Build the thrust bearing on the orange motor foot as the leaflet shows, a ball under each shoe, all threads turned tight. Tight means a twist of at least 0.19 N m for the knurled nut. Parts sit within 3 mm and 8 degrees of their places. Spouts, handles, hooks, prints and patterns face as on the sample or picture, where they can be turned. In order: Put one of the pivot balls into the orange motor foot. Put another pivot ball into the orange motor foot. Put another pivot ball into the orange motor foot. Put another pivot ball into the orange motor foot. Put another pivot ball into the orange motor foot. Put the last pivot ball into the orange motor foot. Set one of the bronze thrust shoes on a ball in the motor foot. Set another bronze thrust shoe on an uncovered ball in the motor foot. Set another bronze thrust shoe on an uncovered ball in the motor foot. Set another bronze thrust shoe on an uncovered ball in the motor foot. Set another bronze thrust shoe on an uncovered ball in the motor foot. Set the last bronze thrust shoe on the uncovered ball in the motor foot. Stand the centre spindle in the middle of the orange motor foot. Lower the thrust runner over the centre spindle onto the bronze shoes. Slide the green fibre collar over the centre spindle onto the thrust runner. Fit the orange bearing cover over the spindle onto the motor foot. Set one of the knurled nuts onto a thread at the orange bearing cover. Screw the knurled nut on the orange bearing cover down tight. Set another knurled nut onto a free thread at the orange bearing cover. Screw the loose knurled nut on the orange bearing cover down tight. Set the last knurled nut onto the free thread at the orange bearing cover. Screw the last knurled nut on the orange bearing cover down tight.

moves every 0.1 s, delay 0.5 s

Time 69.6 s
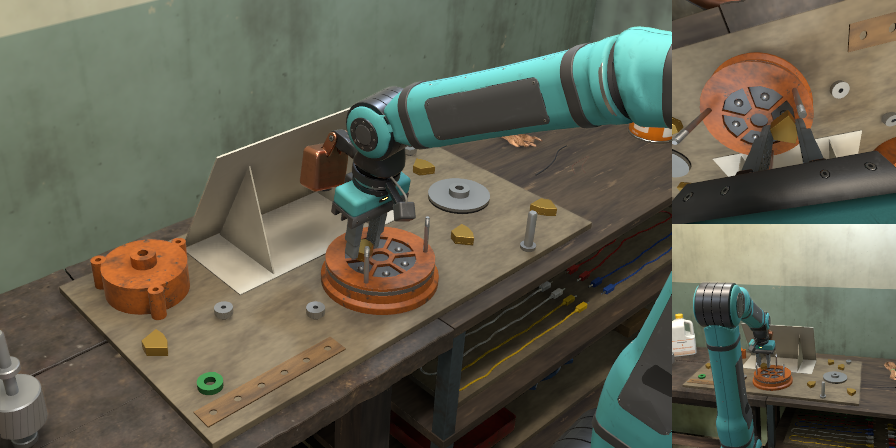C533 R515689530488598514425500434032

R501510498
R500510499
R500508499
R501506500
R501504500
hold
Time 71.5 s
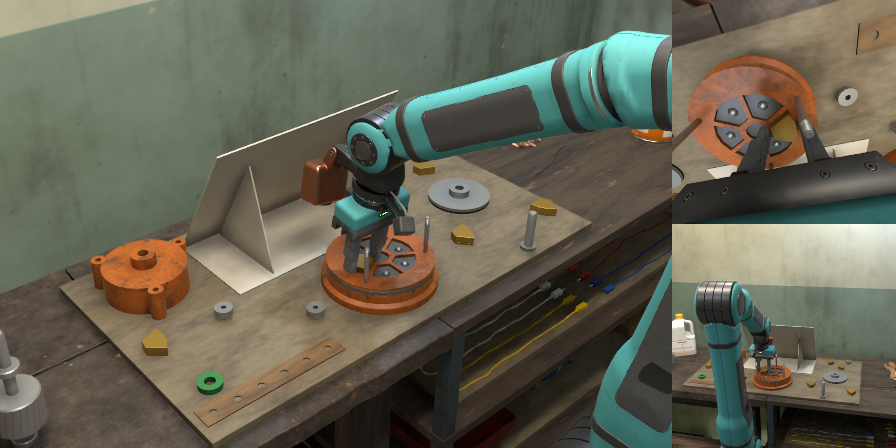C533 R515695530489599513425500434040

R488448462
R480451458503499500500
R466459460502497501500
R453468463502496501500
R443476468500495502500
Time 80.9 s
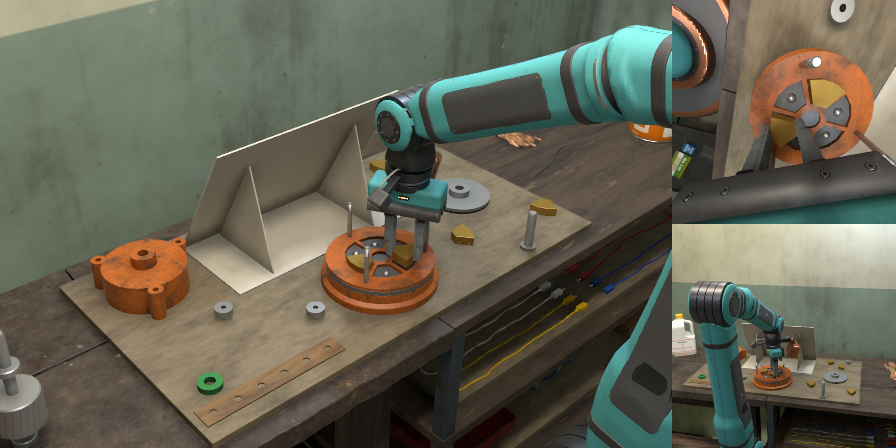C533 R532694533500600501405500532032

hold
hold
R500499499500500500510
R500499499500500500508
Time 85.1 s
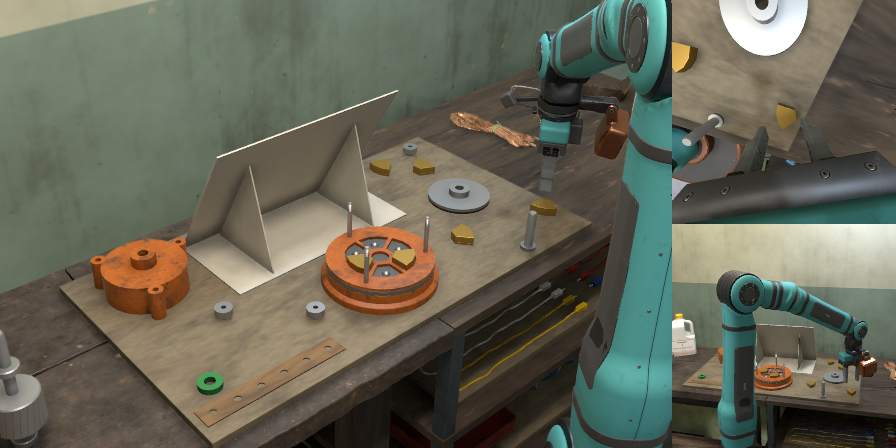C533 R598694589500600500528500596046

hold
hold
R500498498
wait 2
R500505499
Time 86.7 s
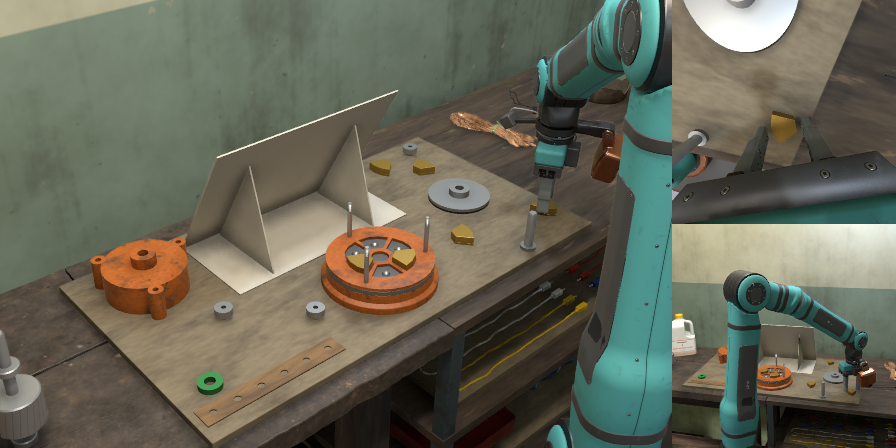C533 R598704589500600500532500595046

R500499499500500500460
R500499499500500500468
hold
R500497499
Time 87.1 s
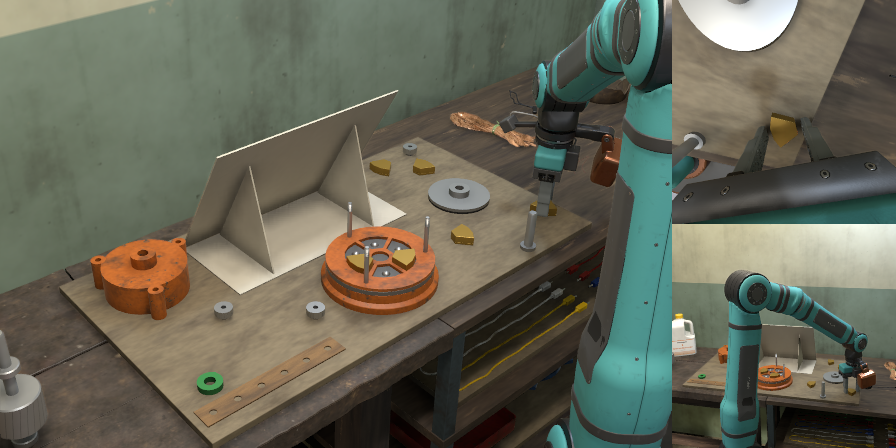C533 R598705589500600500532500595046

R500487498500499500500
R500474495500498500500
R498459484500496500500
R495450469500493500500
R489452454500491500500
R483461443500491500500
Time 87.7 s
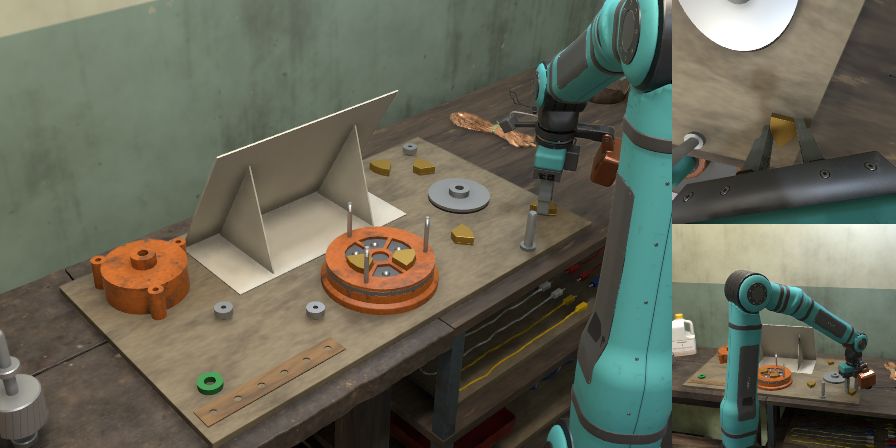C533 R598705589500600500532500595032

R476473438500491500500
R469481437500491500500
R463487438500490500500
R457491440500490500500
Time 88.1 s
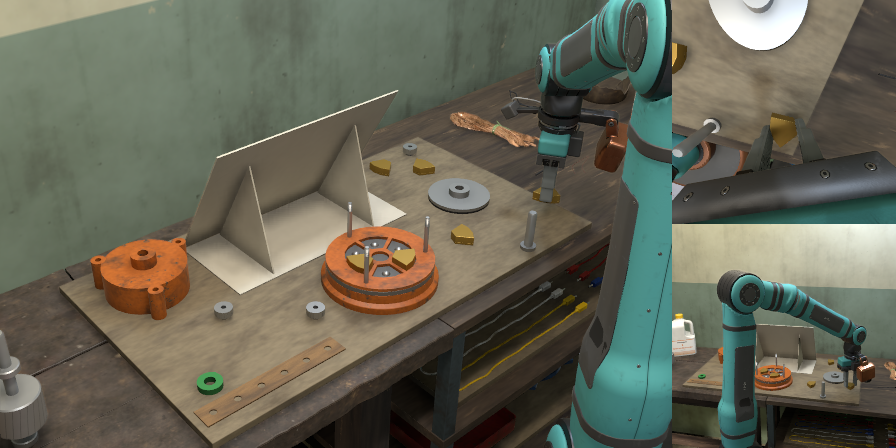C533 R597692583500600500527500596032

R452494444499490501500
R449496447499490501500
R445498452499490501500
R442499455500491501500
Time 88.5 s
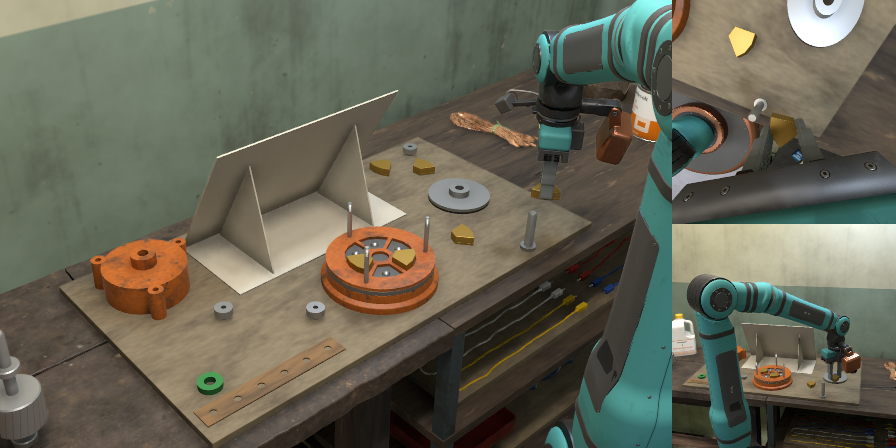C533 R590683563501600500517500599032

R438500460500491501500
R435502465500491501500
R432503471499490501500
R430505477499490501500
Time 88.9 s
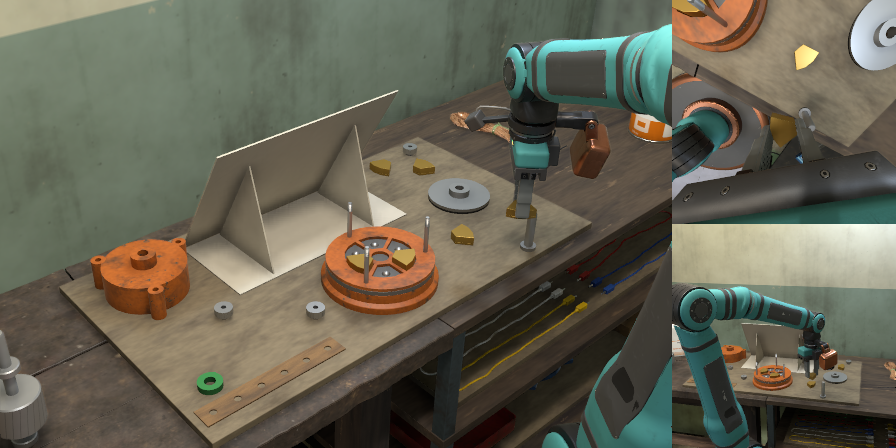C533 R574682545501600500505500600032

R430508485499490501500
R432512491500491501500
R446515496500493501500
R463516499500495501500
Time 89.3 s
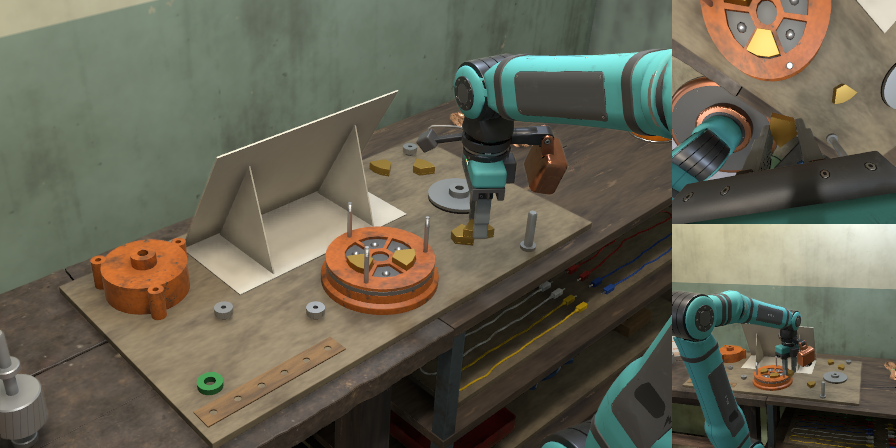C533 R554682532501600500495500600032

R481512500
hold
hold
hold
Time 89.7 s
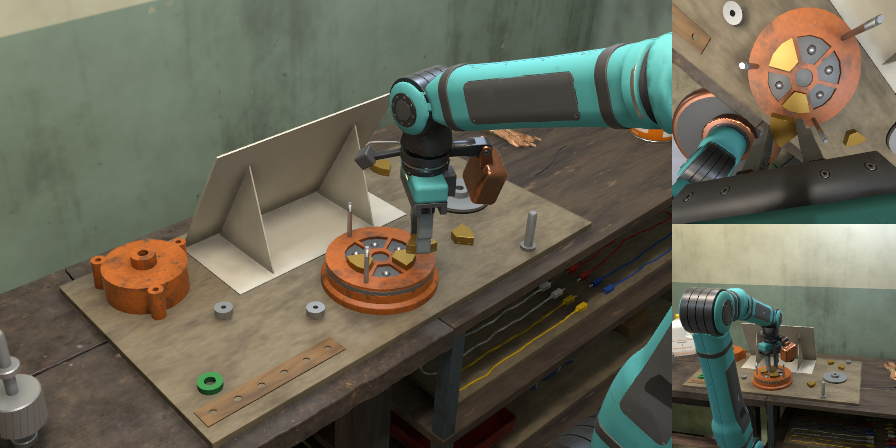C533 R532685527501600500484500599032

hold
hold
hold
R500499500
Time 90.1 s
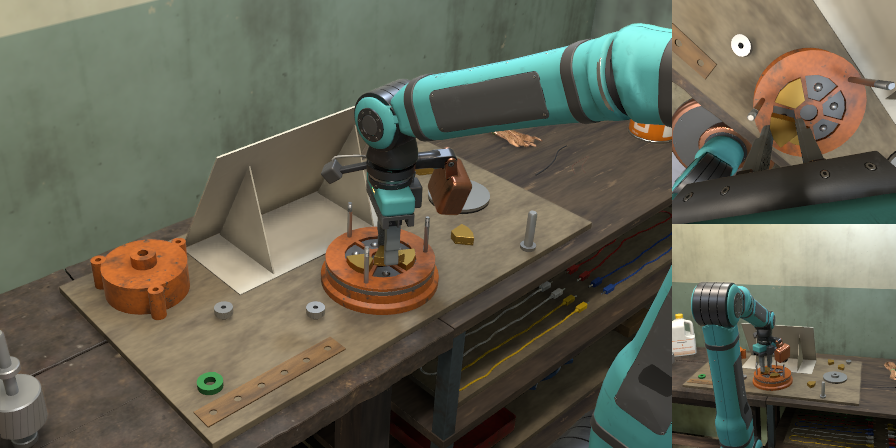C533 R525689526501600500481500598032

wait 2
R501502500500499500500
R501505500
R500509500
R500510500
R500510499
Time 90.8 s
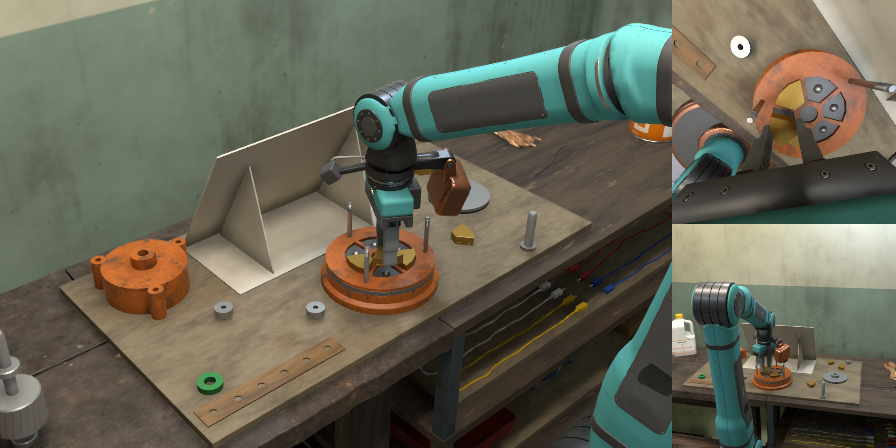C533 R525689527501600500481500598032

R501508499
R501506499
R501504499
hold
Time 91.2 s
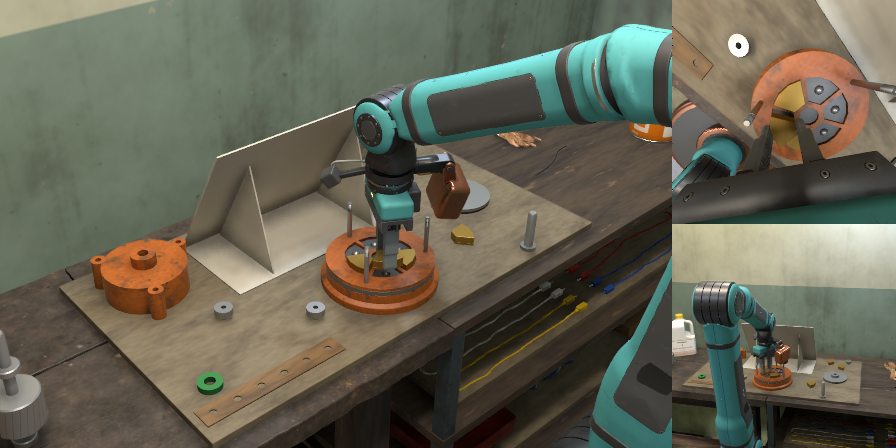C533 R524692527501600500480500598032

hold
R500499500
hold
hold
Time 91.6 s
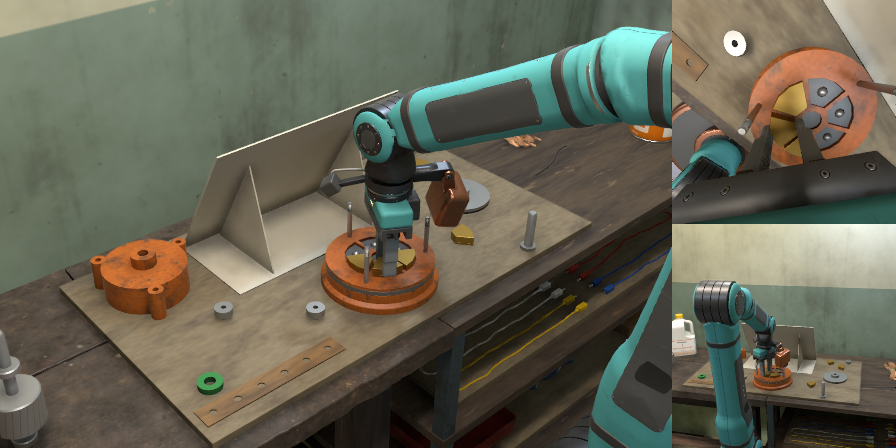C533 R525695527501600500480500598032

R501499499500500500510
R501499499500500501508
hold
hold
hold
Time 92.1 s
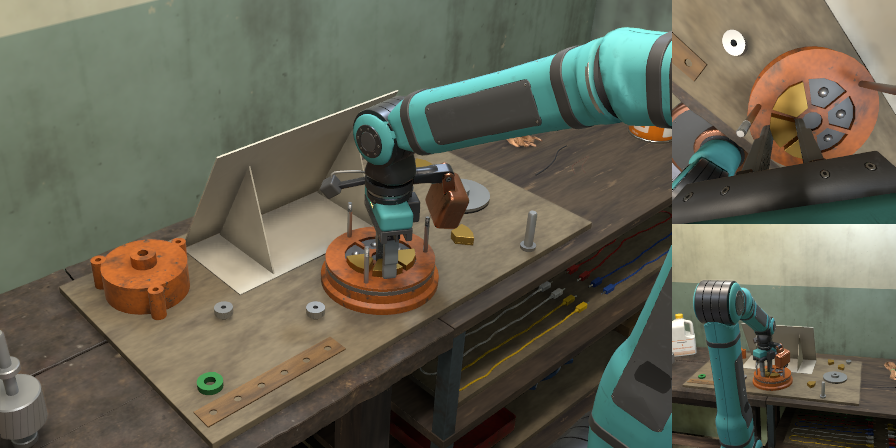C533 R525695527501600500480500598032

hold
R501488500500500500506
R502475501
R506458507
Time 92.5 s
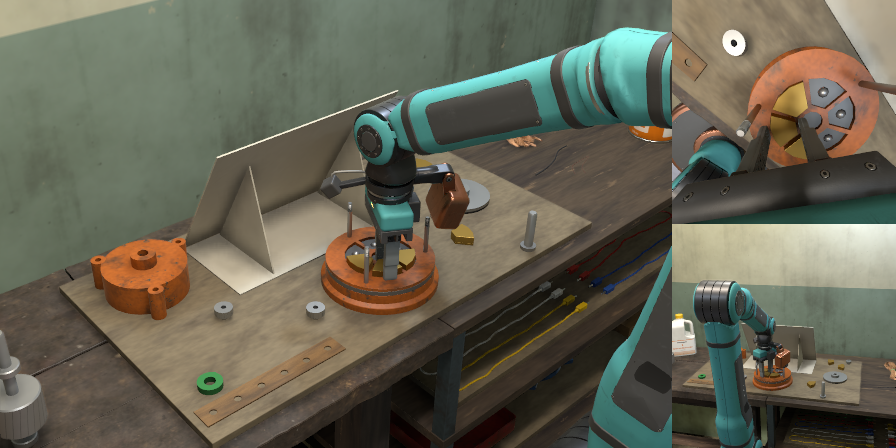C533 R525695527500600500480500598040

R511448515
R518447528
R523453539
R527463550
R528472557
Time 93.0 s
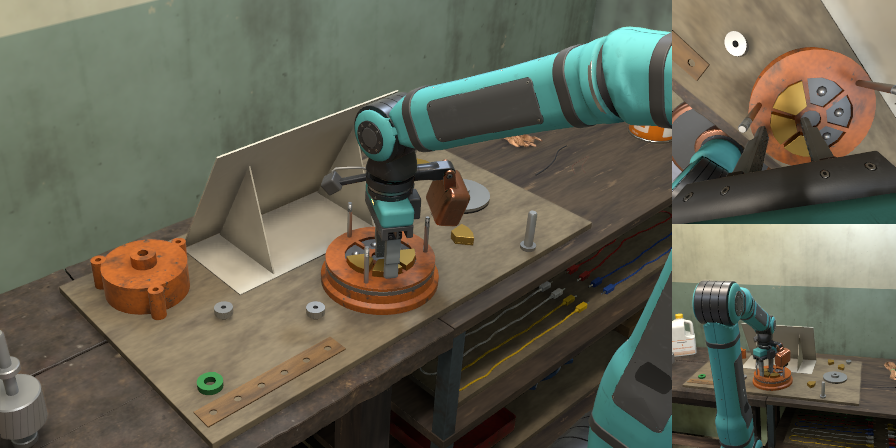C533 R525691527500600500480500598046

R527480561
R525486563500501499500
R523491565500506499500
R520494566501512499500
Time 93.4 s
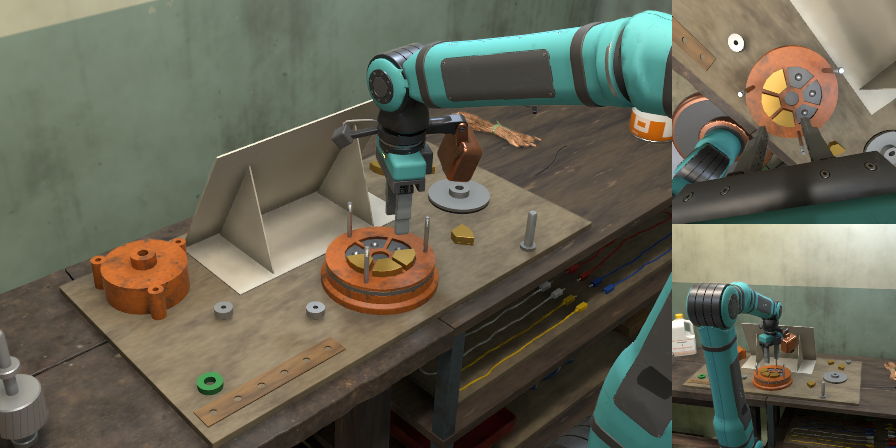C533 R530675536499600500480500598046

R518497566501518499500
R516500565501522499500
R514503565500524500500
R512505564500524500500
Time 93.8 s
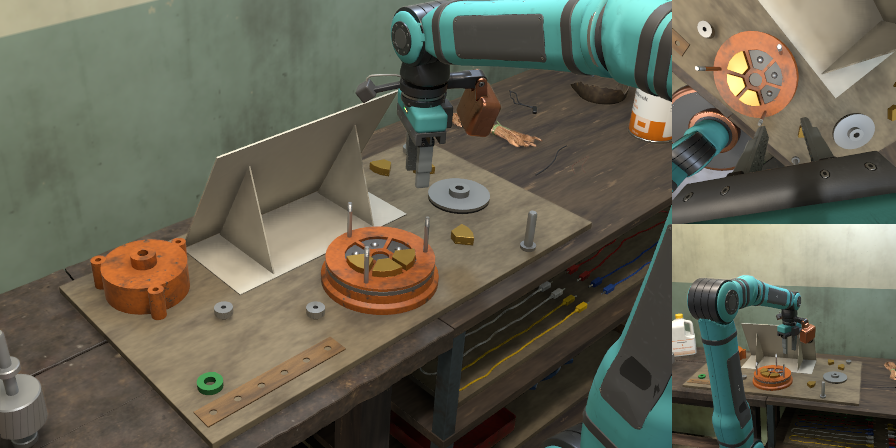C533 R538668556500600499480501598046

R509508564501524500500
R507511563501524499500
R504517562501524499500
R502522560500524500500
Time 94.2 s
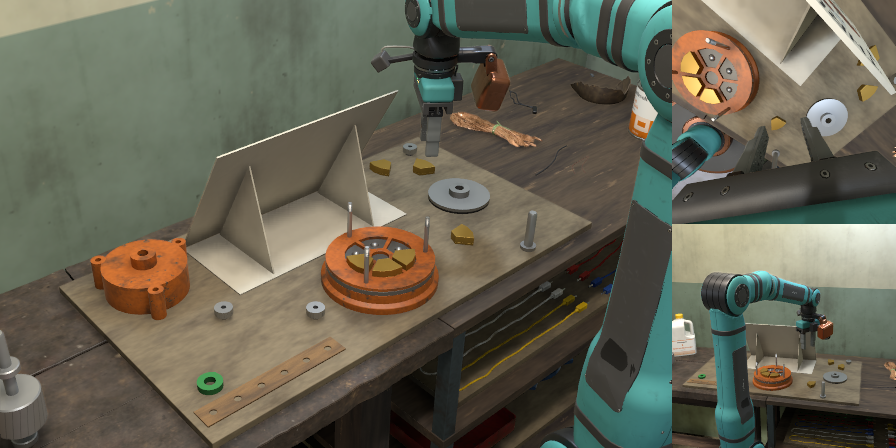C533 R544667578500600499500501600046

R500530555500524500500
R498538549501524500500
R497546539501524500500
R497550528501523500500
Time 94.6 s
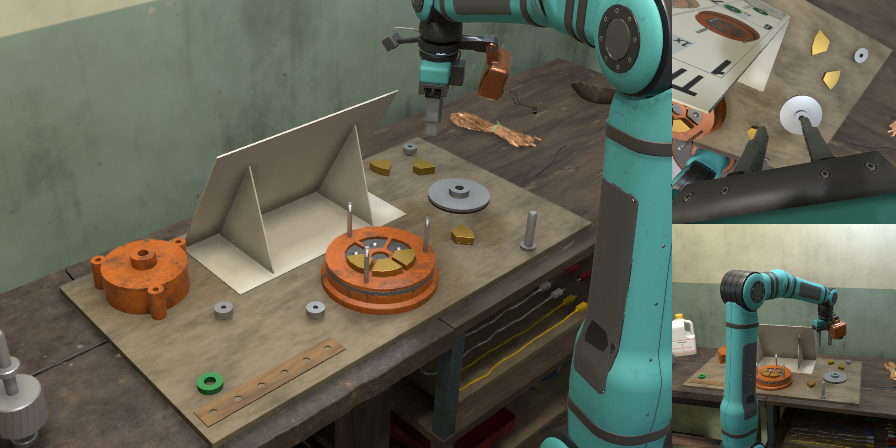C533 R547670600500600499528501596046

R497544516500519500500
R498534507500514500500
R499519502
R500508500
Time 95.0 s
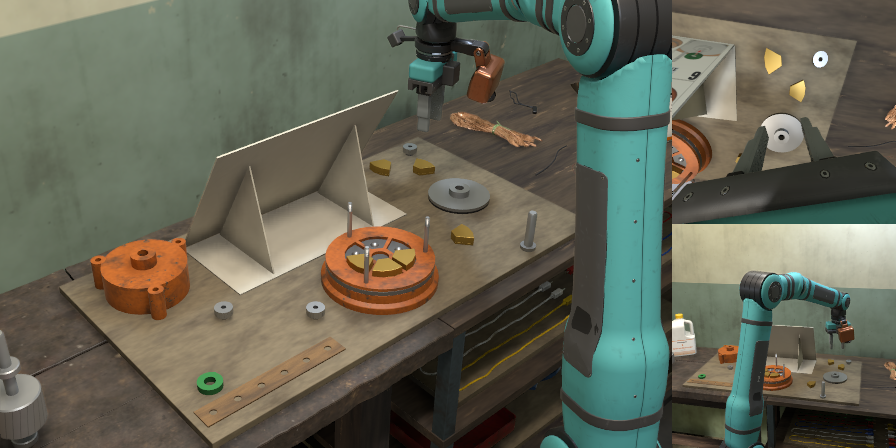C533 R547681618500600499553501585046

R500501499
hold
hold
hold
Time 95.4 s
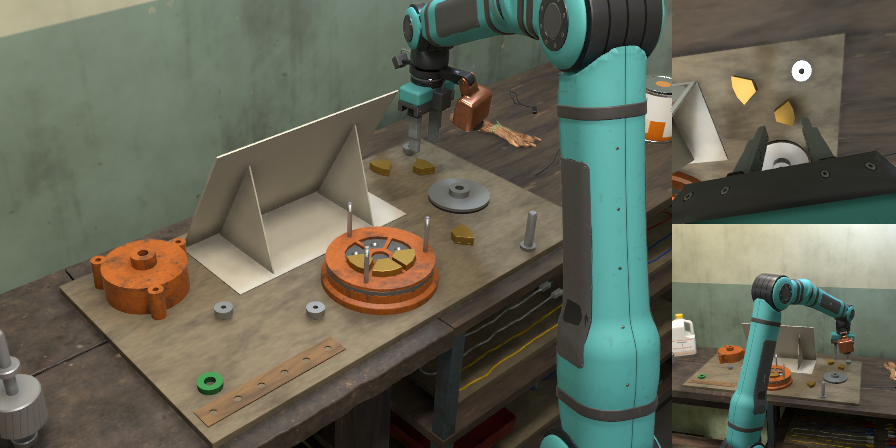C533 R546695624500600499570501572046

hold
hold
R500498498
hold
hold
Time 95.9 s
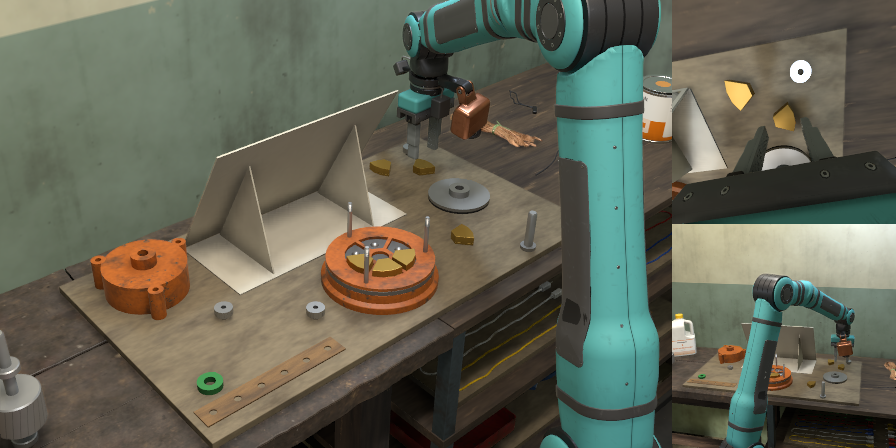C533 R546696624500600499570501571046

R500505499501500499500
R500512500
R500518500
R500520499501500500500
R500517499
R500512499
R500505499
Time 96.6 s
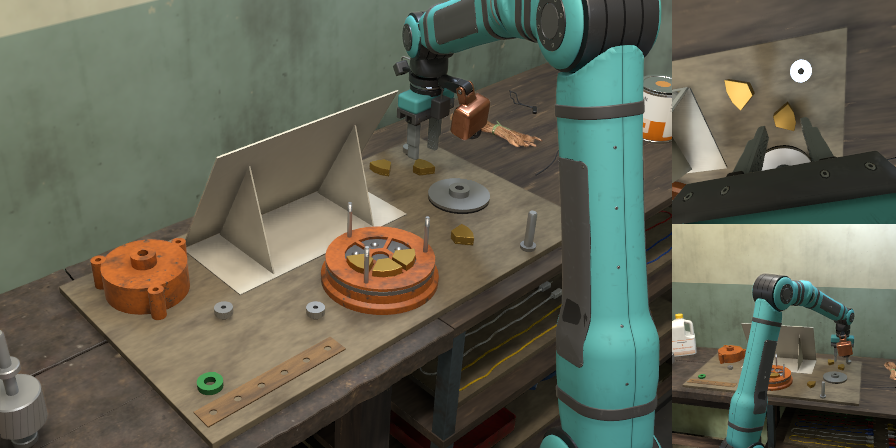C533 R546698624500600499570500571046

hold
hold
hold
R500498499500500500460
